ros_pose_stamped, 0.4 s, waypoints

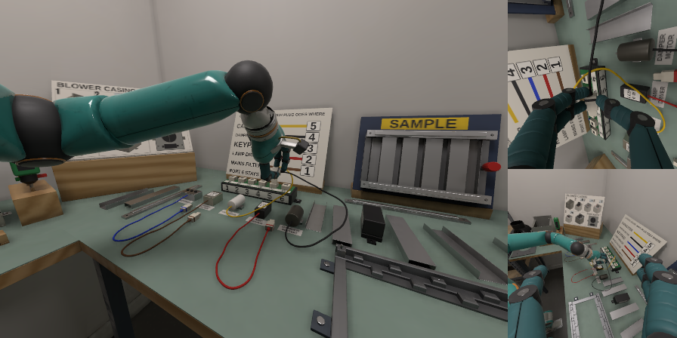R 422 -105 485, 28 86 -43, 96 -28 7, 126, tips 0 -75 146, 12 74 147, -12 74 147. L 601 173 131, 72 2 -70, -69 20 -70, 10, tips 0 13 145, 12 -13 146, -12 -15 147. Base. Head 26 14. Camera 192 41 241, 87 43 -25, 44 -90 0
right_pose: {position: {x: 0.4219, y: -0.1052, z: 0.4855}, orientation: {x: -0.665, y: -0.521, z: -0.445, w: 0.298}}
right_gripper: {position: 0.1261}
right_thumb: {thumb_x: 0.0000, thumb_y: -0.0749, thumb_z: 0.1456}
right_index: {index_x: 0.0115, index_y: 0.0736, index_z: 0.1467}
right_middle: {middle_x: -0.0115, middle_y: 0.0736, middle_z: 0.1467}
left_pose: {position: {x: 0.6011, y: 0.1726, z: 0.1312}, orientation: {x: -0.587, y: 0.710, z: -0.240, w: 0.307}}
left_gripper: {position: 0.0097}
left_thumb: {thumb_x: 0.0000, thumb_y: 0.0132, thumb_z: 0.1448}
left_index: {index_x: 0.0115, index_y: -0.0125, index_z: 0.1461}
left_middle: {middle_x: -0.0115, middle_y: -0.0147, middle_z: 0.1467}
base: {forward: 0.0000, left: 0.0000, turn_left: 0.000}
head: {pan: 0.455, tilt: 0.249}

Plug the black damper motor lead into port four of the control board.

right_pose: {position: {x: 0.4222, y: -0.1048, z: 0.4857}, orientation: {x: -0.666, y: -0.521, z: -0.444, w: 0.296}}
left_pose: {position: {x: 0.6578, y: 0.2231, z: 0.1307}, orientation: {x: -0.719, y: 0.456, z: -0.432, w: 0.296}}
left_gripper: {position: 0.0000}
left_thumb: {thumb_x: 0.0000, thumb_y: -0.0015, thumb_z: 0.1388}
left_index: {index_x: 0.0115, index_y: -0.0018, index_z: 0.1420}
left_middle: {middle_x: -0.0115, middle_y: -0.0020, middle_z: 0.1420}
base: {forward: -0.0008, left: -0.0005, turn_left: 0.000}
head: {pan: 0.454, tilt: 0.246}
